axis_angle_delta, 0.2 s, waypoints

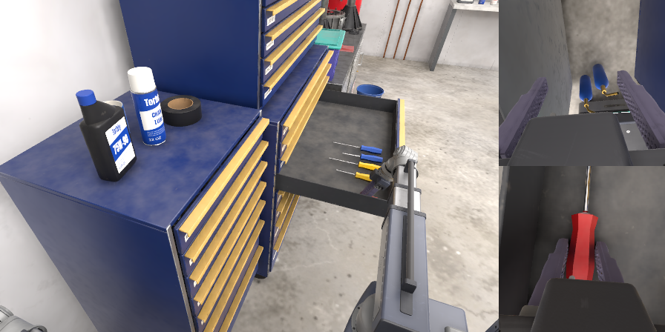R 129 -740 18, 39 3 -92, 7 -100 0, 31. L 792 170 0, 0 0 -100, 0 -100 0, 80. Camera 220 242 849, 29 -74 -61, -93 -37 0

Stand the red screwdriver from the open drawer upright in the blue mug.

right position: 0.3 -0.2 0.2; rotation: -0.83 -0.49 0.25 0.8; gripper: 0.0
left position: 0.0 0.0 0.0
